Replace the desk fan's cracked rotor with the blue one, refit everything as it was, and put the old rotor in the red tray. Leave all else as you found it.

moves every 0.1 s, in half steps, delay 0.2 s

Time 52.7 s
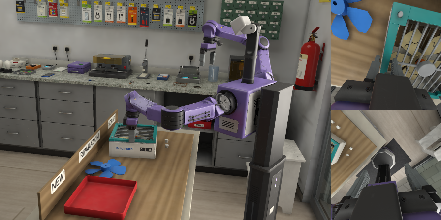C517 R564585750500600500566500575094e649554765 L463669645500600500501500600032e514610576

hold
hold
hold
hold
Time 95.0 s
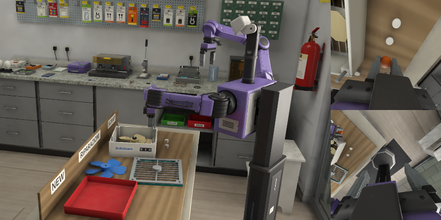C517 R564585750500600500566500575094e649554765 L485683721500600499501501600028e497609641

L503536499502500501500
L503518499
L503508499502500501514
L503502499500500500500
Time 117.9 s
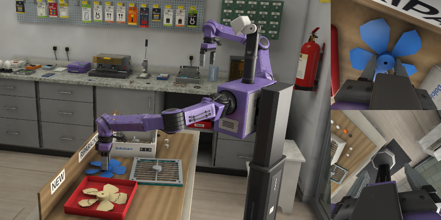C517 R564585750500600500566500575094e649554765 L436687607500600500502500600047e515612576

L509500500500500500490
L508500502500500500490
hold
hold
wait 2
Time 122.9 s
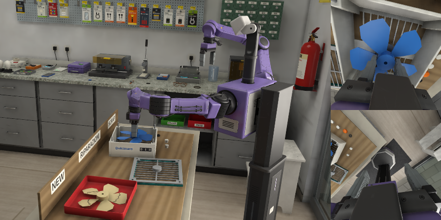C517 R564585750500600500566500575094e649554765 L464672673500600500502500600047e501603598

L504530500e496516509
L504522500e496520505
L504512500e497512507
Le497504507
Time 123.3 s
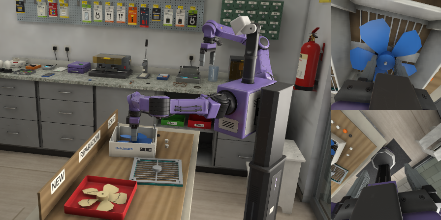C517 R564585750500600500566500575094e649555765 L464679673500600500502500600047e501606598

hold
hold
hold
L503502499500500500513
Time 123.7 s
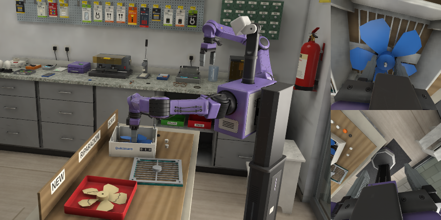C517 R564585750500600500566500575094e649555765 L464679673500600500502500600047e501605598

hold
hold
hold
hold
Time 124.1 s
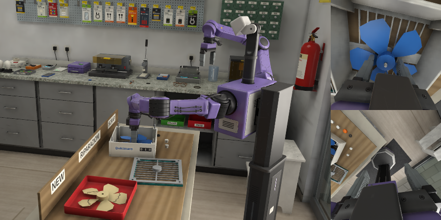C517 R564585750500600500566500575094e649555765 L464680672500600500502500600060e501606598

hold
L504482500
L507462503
L515436516
L527420535500500500480
L544422561e489476537
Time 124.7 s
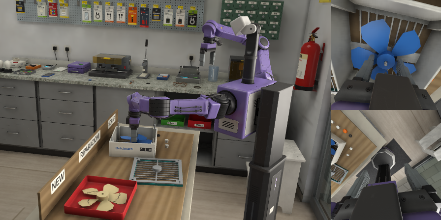C517 R564585750500600500566500575094e649555765 L464676673500600500502500600060e501604598

L559438581e485476555
L568458595e482478569
L571472601e484480575
L573484602e487482583
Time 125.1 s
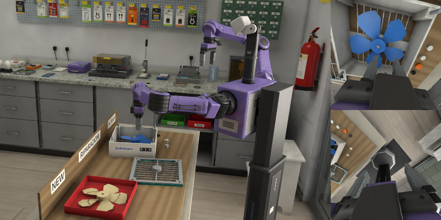C517 R564585750500600500566500575094e649555765 L472663684500600500502500600040e499598606

L572494603e491486584
L572504603e495490589
L571518601e498502588
L564546588e499520581
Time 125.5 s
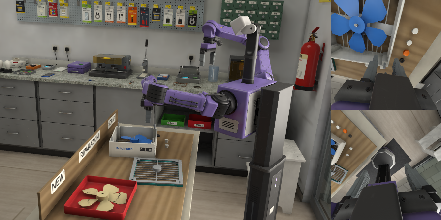C517 R564585750500600500566500575094e649554765 L484660702500600500502500600040e497594623

L552574572e498536568
L535596548e496552549
L520602527e496554527
L508586511e495550511
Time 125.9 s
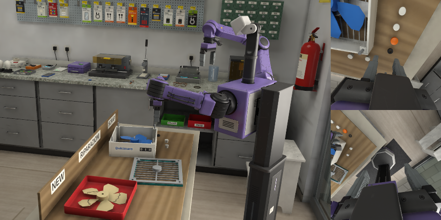C517 R564585750500600500566500575094e649554765 L495669718500600499502501600040e497597638

L504562502
L503532499
hold
hold
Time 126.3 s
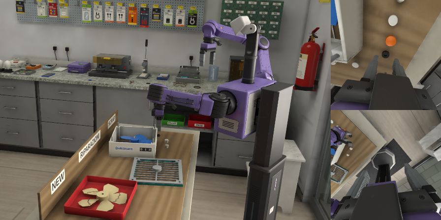C517 R564585750500600500566500575094e649554765 L496683720500600500502500600040e497603641

hold
hold
hold
L503512499499500502496
L503522499
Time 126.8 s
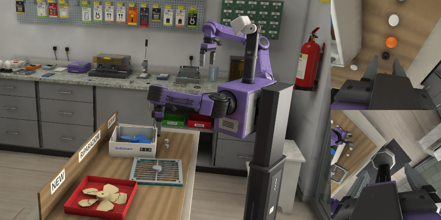C517 R564585750500600500566500575094e649554765 L496684720500600500502500600040e497603641

L504532500
L502532501
L502528501
L503522499
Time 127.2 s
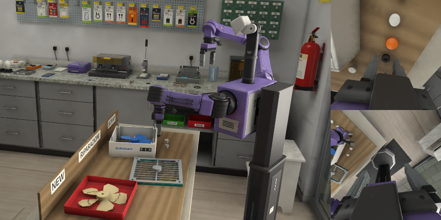C517 R564585750500600500566500575094e649554765 L496688720500600500502500600040e497605642

L504512500
hold
hold
L504500502500500500464
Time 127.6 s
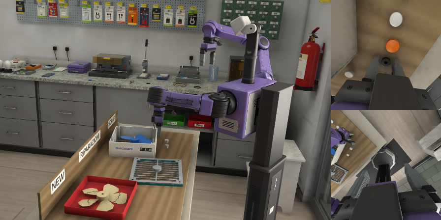C517 R564585750500600500566500575094e649554765 L496691720500600500502500600036e497606643

hold
hold
L503500499
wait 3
L502484501e496508485
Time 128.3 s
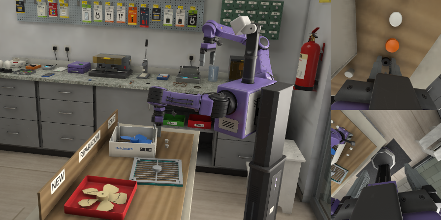C517 R564585750500600500566500575094e649554765 L496691720500600500502500600023e497606643

L503464499
L500434496
L495412487
L486398473e496460447
L474398457e496468434
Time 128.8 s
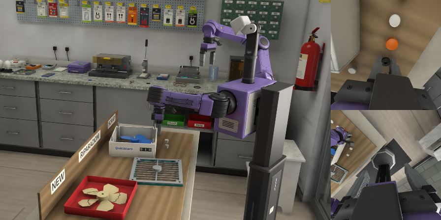C517 R564585750500600500566500575094e649554765 L496683720500600500502500600023e497601640

L461408437e496478420
L452424424e498486411
L445442411e501496405
L441456405e505506402
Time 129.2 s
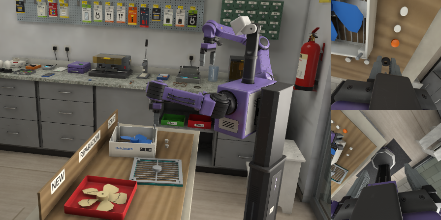C517 R564585750500600500566500575094e649554765 L490665711500600500502500600023e497595627

L437470401
L436480398
L434490397
L436498398e516528425
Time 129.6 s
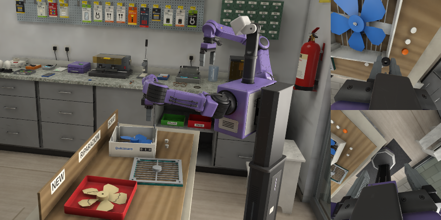C517 R564585750500600500566500575094e649554765 L479657694500600501502499600023e498595611

L442516408e514534438
L454530425e512534452
L473540454
L490538480
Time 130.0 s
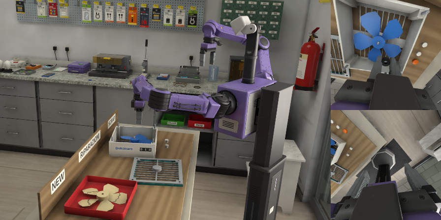C517 R564585750500600500566500575094e649554765 L467658677500600500502500600023e501600598

L500526496
hold
L504502502
hold
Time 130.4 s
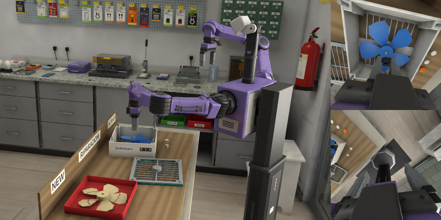C517 R564585750500600500566500575094e649554765 L464664672500600500502500600023e502602597

hold
L506514501
L506530501
L506546501
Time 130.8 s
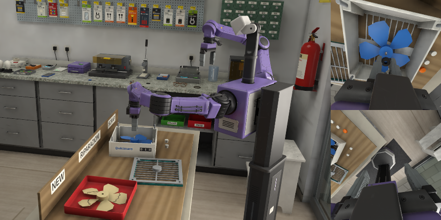C517 R564585750500600500566500575094e649554765 L464664672500600500502500600023e502602597

L504552500
L504544500
L504532500
L504516500
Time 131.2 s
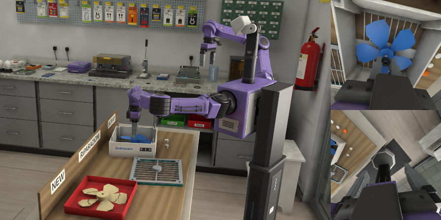C517 R564585750500600500566500575094e649554765 L464672673500600500502500600023e501603598

hold
hold
hold
L504508500
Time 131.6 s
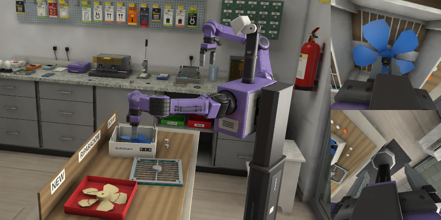C517 R564585750500600500566500575094e649554765 L464675673500600500502500600023e501604598

L504514500
L504514500
L504506502500500500513
hold
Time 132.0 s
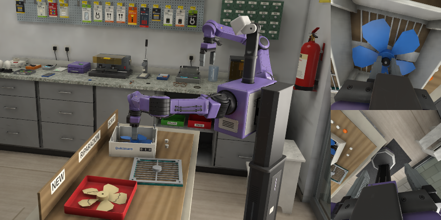C517 R564585750500600500566500575094e649554765 L464677672500600500502500600023e501604598

hold
hold
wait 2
L504482500
L505464503
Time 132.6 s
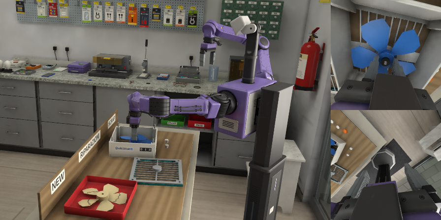C517 R564585750500600500566500575094e649554765 L464677673500600500502500600036e501604598

L512446517e497492510
L520440536500500500510e492488525
L532456567e485488546
L542476593
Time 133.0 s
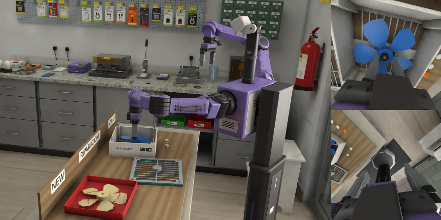C517 R564585750500600500566500575094e649555765 L466669675500600500502500600037e501602599

L549496610
L551500615
L552504614e488496594
L552508614e493504599
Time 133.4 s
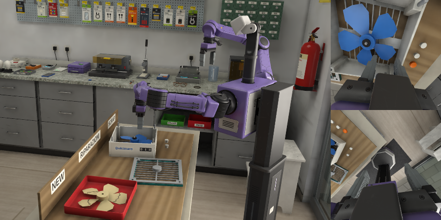C517 R564585750500600500566500575094e649554765 L473666693500600499502501600046e497598614

L549522610e497514598
L547534607e503520597
L539558585e504532580
L530572563e505540560
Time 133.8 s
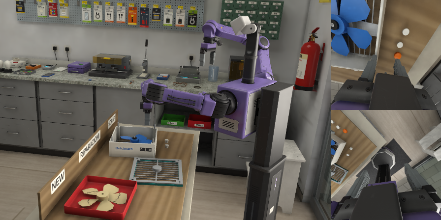C517 R564585750500600500566500575094e649554765 L482669714500600499502501600046e497598633

L518570533e501540529
L507556512e498538513
L502532501e497524496
hold
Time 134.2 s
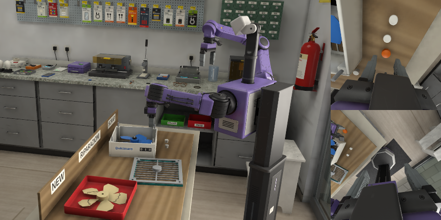C517 R564585750500600500566500575094e649554765 L485681722500600499502501600046e498603643

hold
hold
hold
L502512501500500500496
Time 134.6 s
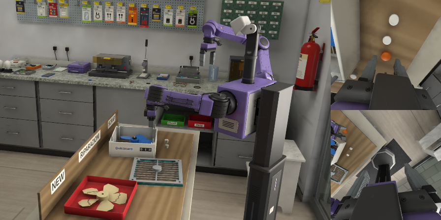C517 R564585750500600500566500575094e649554765 L485683722500600500502500600046e497604643

L500524500
L503534499
L503536499
L503532499
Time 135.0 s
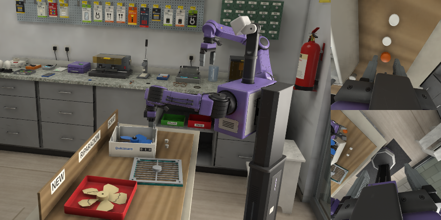C517 R564585750500600500566500575094e649554765 L485686722500600500502500600042e498605643

L503524499
hold
hold
hold
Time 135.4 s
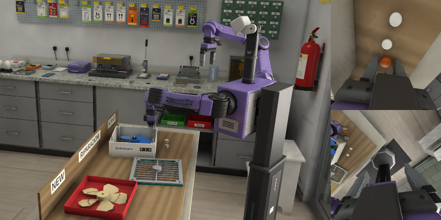C517 R564585750500600500566500575094e649554765 L485691722500600500502500600042e498607644

L504500500500500500460
L504500502500500500460
L504500502500500500466
hold
hold
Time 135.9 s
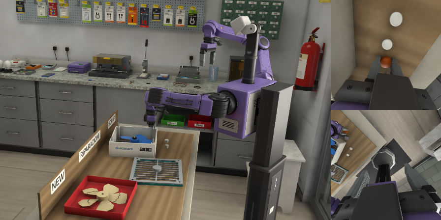C517 R564585750500600500566500575094e649554765 L485691722500600500502500600028e498607644

hold
L503484499
L504464497e496496485
L501436494499498502500e496480476
L498416486500496500500e495472469
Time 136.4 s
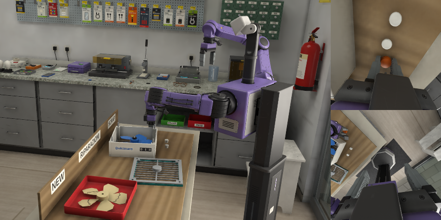C517 R564585750500600500566500575094e649555765 L485688722500600500502500600028e498606644

L490402471500490500500e495462455
L483402452500486500500e494464437
L476412431500480500500e495468422
L470428415498476499500e498476412
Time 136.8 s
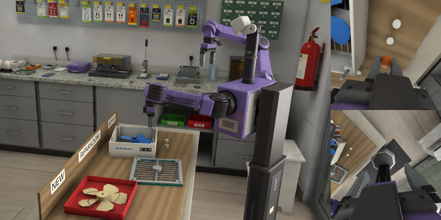C517 R564585750500600500566500575094e649554765 L483672717500600500497499600028e497599636

L463446402498472499500e501488405
L459460396498470499500e505498402
L457474391498468499500e509506402
L457484391498466499500e512516406
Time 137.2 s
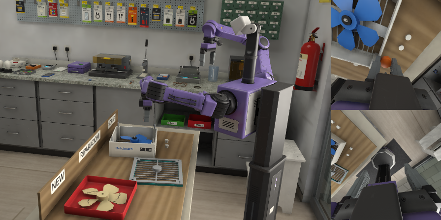C517 R564585750500600500566500575094e649555765 L476661701500600501480499598028e497594620

L459492392498468499500
L461498397497470501500
L468502414497474501500
L477508433498480499500
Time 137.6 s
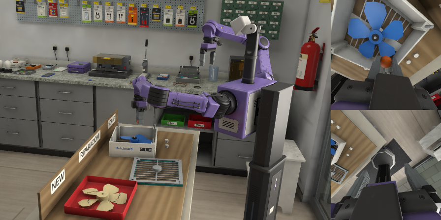C517 R564585750500600500566500575094e649554765 L468658681500600501461499592028e500596603

L490518462500488500500
L497524483
L502520496
hold
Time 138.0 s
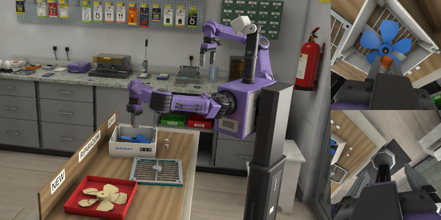C517 R564585750500600500566500575094e649554765 L464661672500600500453500588028e502598597

hold
hold
L504516500
L504534500
L504552502
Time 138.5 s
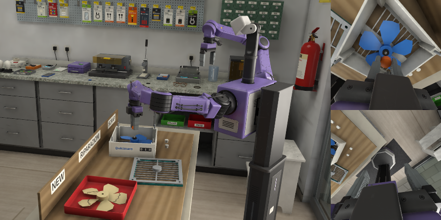C517 R564585750500600500566500575094e649554765 L464662672500600500453500588028e502599597

L504556502
L504548500e494520508
L504534500e495520506
hold
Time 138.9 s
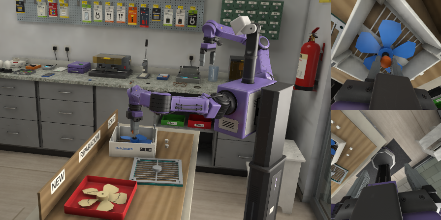C517 R564585750500600500566500575094e649554765 L464671673500600500453500588028e501601598

L504506500
hold
hold
L504504500500544500500
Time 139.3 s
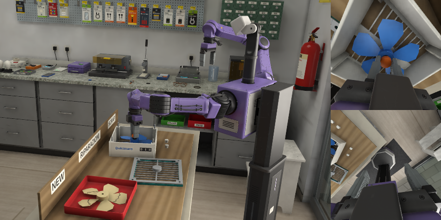C517 R564585750500600500566500575094e649554765 L464674673500600500453500588028e501602598

L504504500500588500500
L504504500498620499500
L504504500498626499500e497518501
L504504500498628499500
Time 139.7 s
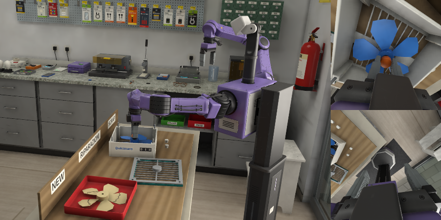C517 R564585750500600500566500575094e649554765 L464674673500600500494500600028e501603598

L504504500500628500500
L504504500499628502500
L504504500497628501500
L504504500497628501500e497514507
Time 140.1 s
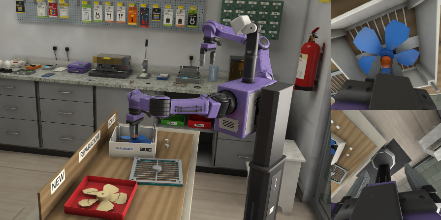C517 R564585750500600500566500575094e649554765 L464674672500600501567500574028e501604597

L504504500497626501500
L504504502500626500500
L504504502500628500500
L504504502500628500500e496518503
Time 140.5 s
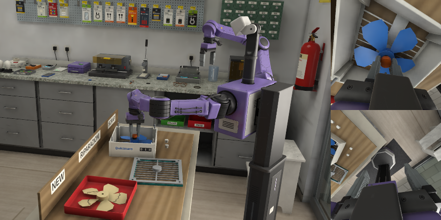C517 R564585750500600500566500575094e649555765 L464674672500600500600500504028e501606597

L504504500499628502500
L504504500499628502500
L504504500500628500500
L504504500500628500500
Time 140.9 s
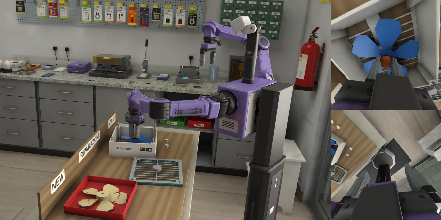C517 R564585750500600500566500575094e649554765 L464674672500600500573500431028e501608597

L504504500500628500500
L504504500500628500500e496516503
L504504500500628500500
L504504500500626500500
